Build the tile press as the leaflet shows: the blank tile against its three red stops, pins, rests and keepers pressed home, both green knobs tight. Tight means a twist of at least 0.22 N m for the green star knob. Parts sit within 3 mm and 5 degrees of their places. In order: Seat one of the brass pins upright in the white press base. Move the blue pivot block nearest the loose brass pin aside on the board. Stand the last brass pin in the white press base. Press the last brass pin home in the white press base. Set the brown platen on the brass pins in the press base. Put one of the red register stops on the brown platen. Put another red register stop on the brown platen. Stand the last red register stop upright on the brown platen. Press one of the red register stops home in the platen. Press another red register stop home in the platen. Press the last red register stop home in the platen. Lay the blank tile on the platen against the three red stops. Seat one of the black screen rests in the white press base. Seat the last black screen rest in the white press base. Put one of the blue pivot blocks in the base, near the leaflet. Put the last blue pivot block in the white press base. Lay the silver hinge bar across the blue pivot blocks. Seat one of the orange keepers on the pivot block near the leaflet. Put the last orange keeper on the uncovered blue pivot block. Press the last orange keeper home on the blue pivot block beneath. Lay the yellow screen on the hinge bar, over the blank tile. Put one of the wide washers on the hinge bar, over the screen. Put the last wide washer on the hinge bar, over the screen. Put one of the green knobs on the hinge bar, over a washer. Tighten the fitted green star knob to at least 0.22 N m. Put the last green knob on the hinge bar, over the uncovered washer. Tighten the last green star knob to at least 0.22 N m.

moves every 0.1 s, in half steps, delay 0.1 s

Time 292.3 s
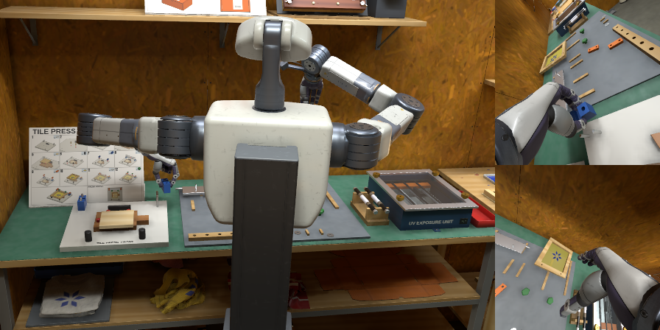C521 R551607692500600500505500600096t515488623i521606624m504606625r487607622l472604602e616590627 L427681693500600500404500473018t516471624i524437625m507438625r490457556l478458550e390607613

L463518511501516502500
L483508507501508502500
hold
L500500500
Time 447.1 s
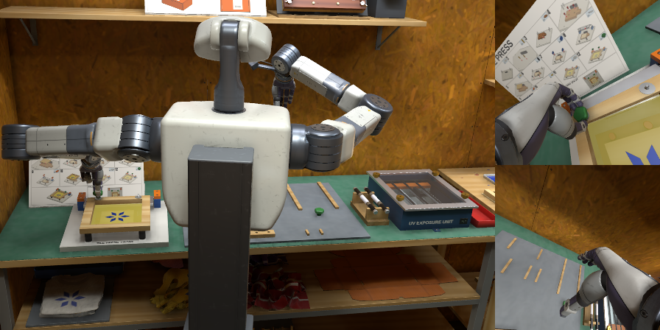C521 R527607688500600500505500600096t515488623i521606624m504606625r487607622l472604602e592591623 L371684676500600499522499402028t515475624i523432626m506432625r490458556l478459551e351606579

L500500500502566499500
L500500500500564500500
L500500500500564500500
L500500500500568500500
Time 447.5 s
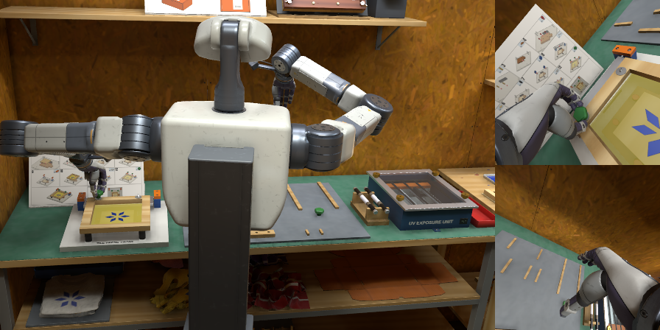C521 R527607688500600500505500600096t515488623i521606624m504606625r487607622l472604602e592591623 L371684676500600500477500403028t515475624i523432626m506432625r490457555l478459551e351604578

L500498500500572500500e512534523
L500498500502578499500t500476492i499512496
L500500500502590499500
L498500501500606500500
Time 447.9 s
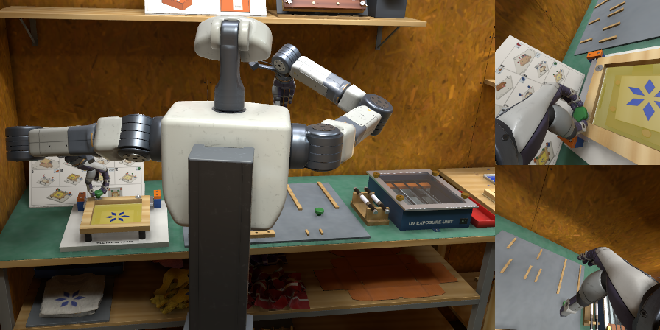C521 R527607688500600500505500600096t515488623i521606624m504606625r487607622l472604602e592590623 L371684676500600500436500423028t515475624i524432626m506432625r490457555l478459551e353609583

L500498500500616500500
L501498502500618500500t500481495i499510498m500509497
L501500502500594500500t500493498i499504499m500504499
L500498500499564503500t500501500i500499500m500499500
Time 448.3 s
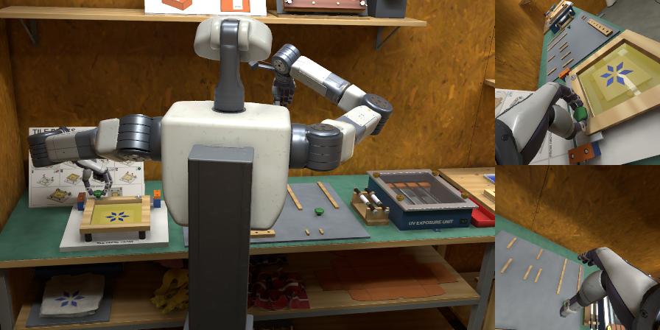C521 R527607688500600500505500600096t515488623i521606624m504606625r487607622l472604602e592590623 L370684676501600500401501485028t514475624i524432625m506431625r490457555l478459551e363617600

L499498498499524503500t500503500i500497500m500497500
L499500498499490503500t500504500i500495500m500495500
L497500499499446503500t500505500i500494500m500494500r500501502l501502502e456494442
L497502499498408501500m500496500r500502506l501502505
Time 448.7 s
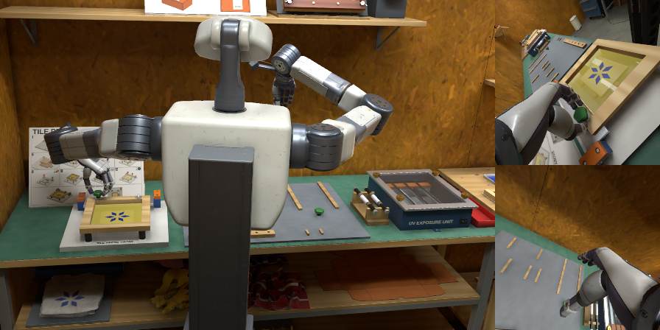C521 R527607688500600500505500600096t515488623i521606624m504606625r487607622l472604602e592590623 L371684676500600500400500509035t515479624i524429625m506428625r490457555l478459551e369618607

L497500499500386500500r500502504l500501504
L499498498502382499500r500501507l500501503
L502496499502394499500t501500500r500501505l500500502e452450414
L502498499502406499500r500501505
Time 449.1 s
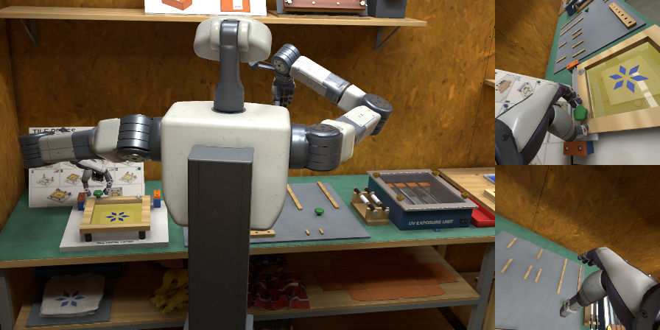C521 R526607688500600500505500600096t515488623i521606624m504606625r487607622l472604602e592591623 L370684676499600499416499446043t515482624i524424625m506425626r490459561l478460555e357614589

L503500501502416499500r500500502l500500502
L503502501502426499500r500500501
L502500499502432499500l500500502
L500498500500436500500l501500502
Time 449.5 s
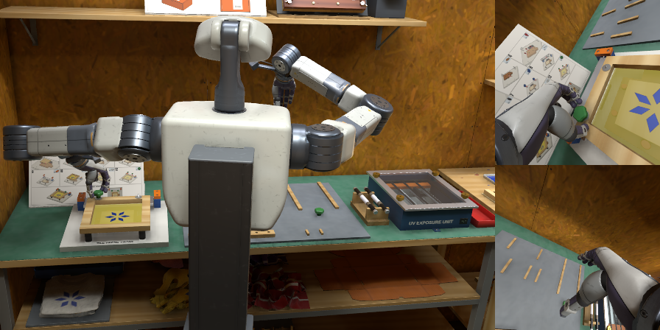C521 R527607688500600500505500600096t515488623i521606624m504606625r487607622l472604602e592591623 L370684676500600499460499408042t515482624i524424625m506425626r490460566l478461558e352607579

L500498500500434500500
L501500502500430500500
L501500502500426500500
L499500503500422500500
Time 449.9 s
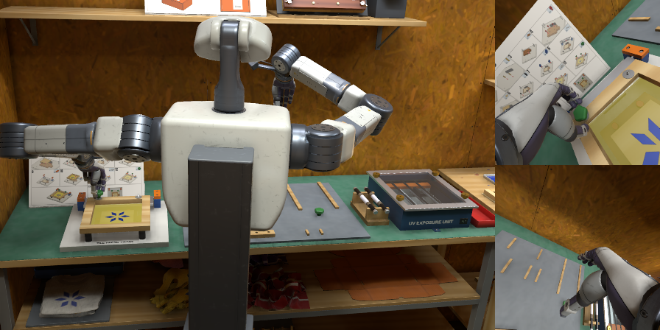C521 R527607688500600500505500600096t515488623i521606624m504606625r487607622l472604602e592591623 L371684676500600499502499400042t515482624i524424625m506425626r490460566l479461559e351605577

L499500503501408502500
L498500501501394502500
L499500503501384502500
L499500503500380500500
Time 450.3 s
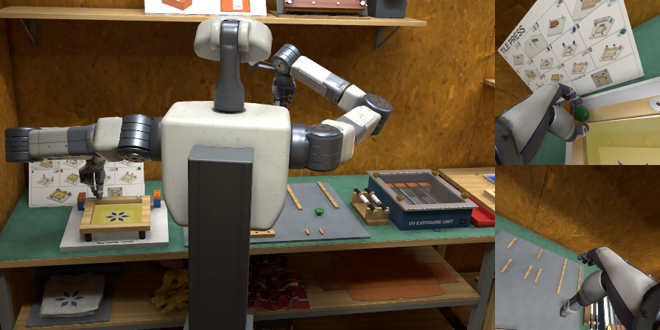C521 R527607688500600500505500600096t515488623i521606624m504606625r487607622l472604602e592591623 L371684676500600500557500418042t515482624i524424625m506425626r490460566l479461559e353610582

L501500502500378500500
L500500500498380501500
L502500499498380501500
L502500499497384499500t500495500i499505500m500505500
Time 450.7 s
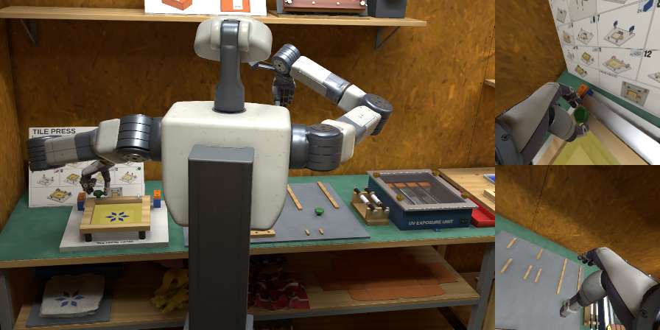C521 R527607688500600500505500600096t515488623i521606624m504606625r487607622l472604602e592591623 L370684676500600501599500484042t515482624i524424625m506425626r490460566l479461559e362620596

L504502498497408499500e555522561
L502502499497438499500i500505500m500506500
L499500498498470501500t500496500i500505500m500506500
L499500498500488500500t500501500i500505500m500506500
